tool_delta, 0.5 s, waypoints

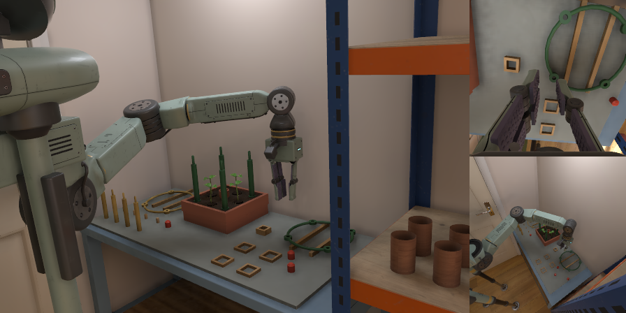R 108 403 1125, 1 100 -2, 83 -1 -56, 22. Base. Camera 543, -2 25 97, 100 7 0

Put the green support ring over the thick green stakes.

R521498599501501501500 B500500500
